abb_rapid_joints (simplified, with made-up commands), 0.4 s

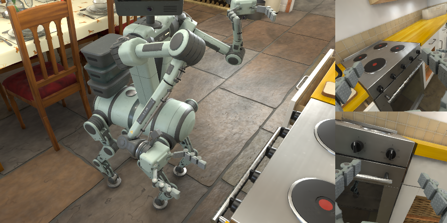R joints 116 16 132 123 158 106 -148, 509 -541 857, 98 -19 0, -19 -98 0, 116. L joints 61 14 -19 128 -124 78 15, 510 -42 1147, 56 -82 -7, -83 -56 -5, 116. Torso joints 242. Camera 670 -1002 1456, -37 71 -60, 89 46 0
T_ROB_R: MoveAbsJ [115.9,16.4,131.7,122.6,157.6,106.4,-147.6], v10, fine, tool0;
T_ROB_R: g_MoveTo 115.8;
T_ROB_L: MoveAbsJ [60.8,14.1,-18.6,127.6,-124.1,78.1,15.3], v10, fine, tool0;
T_ROB_L: g_MoveTo 116.0;
Set_torso [242.2];

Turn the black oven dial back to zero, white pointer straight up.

Stop;
